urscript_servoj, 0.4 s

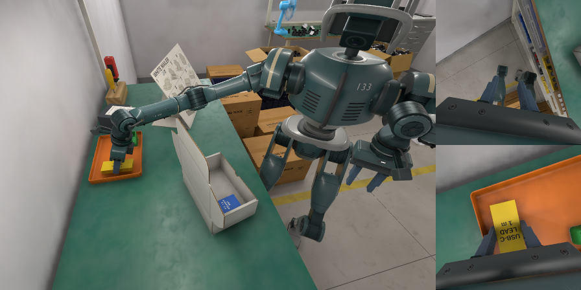R joints 43 57 -21 57 -135 82 -143, 509 -642 26, 21 -26 -94, -80 -60 -1, 49. L joints 100 41 -83 124 -76 97 -96, 342 123 184, -1 0 -100, 0 -100 0, 40. Torso joints 333. Base. Camera 846 -71 632, -68 -32 -66, -45 89 3
servoj([0.7537, 0.9955, -0.3733, 1.0021, -2.3638, 1.4227, -2.5022]) # right
rq_move(142) # right
servoj([1.7433, 0.7131, -1.4543, 2.1591, -1.3234, 1.6913, -1.6702]) # left
rq_move(162) # left
set_torso([0.333])
set_base([0.000, 0.000, 0.0000])

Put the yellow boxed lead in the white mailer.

servoj([0.7710, 1.1168, -0.3458, 1.2513, -2.2756, 1.6372, -2.4144]) # right
rq_move(148) # right
set_base([0.000, 0.000, 0.0003])
